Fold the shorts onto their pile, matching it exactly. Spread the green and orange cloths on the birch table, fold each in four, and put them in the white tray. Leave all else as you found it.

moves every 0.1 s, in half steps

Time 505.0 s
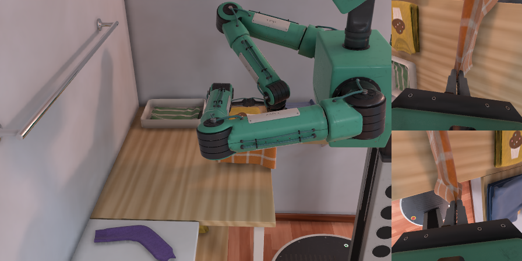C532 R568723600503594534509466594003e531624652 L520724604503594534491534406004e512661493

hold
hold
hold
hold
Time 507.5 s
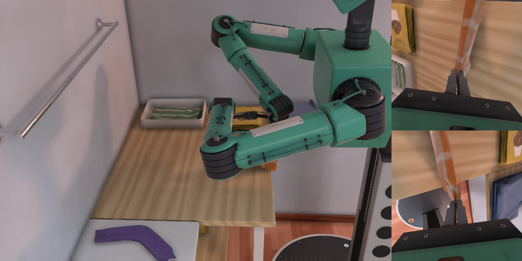C532 R569729588504591542509458590003e526632632 L521730592504591542491542410004e515666477

R498506459506500500500 L498504459504500499500e511502451
R498506459506500500500 L498506459506500500500e514502450
R499514461507500498500 L497514461509500499500
R500522464507500498500 L498524465509500499500
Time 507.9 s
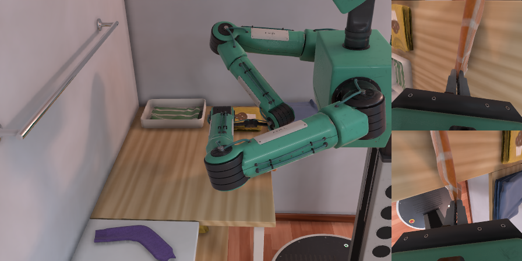C532 R568731579505589546509454588003e524635621 L520732584504589546492546412004e518668466

R500528466507500498500 L499528468507500498500
R499528468508500501500 L499528468507500498500
R499528468508500501500 L497528467508500501500
R499528468508500501500 L498528465508500501500
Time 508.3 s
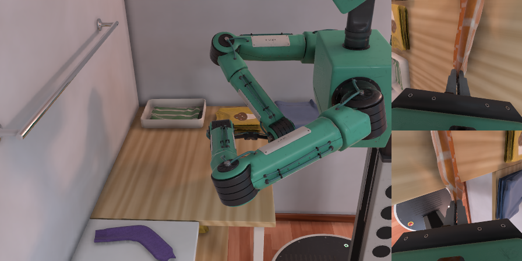C532 R567737572505586551509448585003e524641610 L519738576505586551492551414004e522672457

R499528468507500498500e501542468 L499526468509500499500
R499528468507500498500e502560477 L498526470509500499500
R499528472508500501500e503574486 L499528474509500499500
R500528477509498499500e505572487 L500530477509500499500
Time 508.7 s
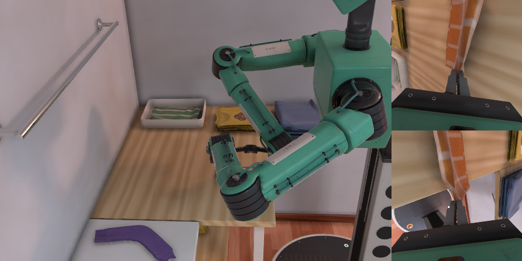C532 R567743565506582557508443582003e525653604 L519744569506582556492557418004e528676449

R499526480509500499500e507548481 L499524480511500500500
R501530481509500499500e511540470 L501530479511500500500
R501528479508500501500e511528464 L499528478509500499500
R501528479508500501500e512532466 L499528478509500499500
